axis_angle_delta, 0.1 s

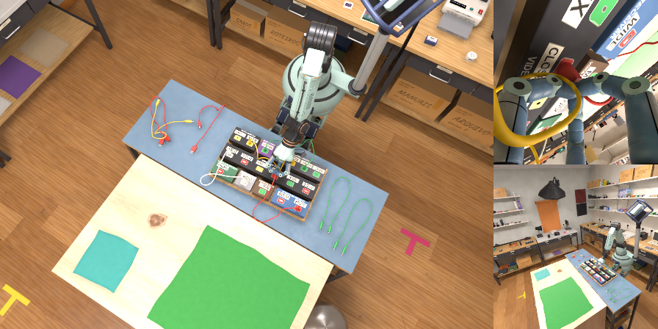R 498 94 81, 65 4 -76, 75 14 64, 0, tips 0 -6 131, 9 5 133, -8 4 133. Base. Camera 1087 271 1626, -34 -18 -92, -52 85 2

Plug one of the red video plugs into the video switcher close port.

position: -0.1 -0.1 0.4; gripper: 0.2; thumb: 0.0 -0.8 0.1; index: 0.3 0.1 -0.3; middle: -0.3 0.1 -0.3
